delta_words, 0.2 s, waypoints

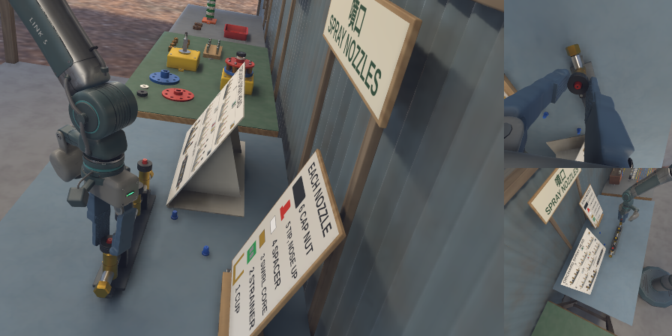R -182 533 629, -1 100 1, -84 -1 54, 32. Base. Camera 1460, 8 48 87, 99 -16 0

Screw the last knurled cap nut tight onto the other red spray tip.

R right 1 near 4 ccw 5 close 12 B500500500
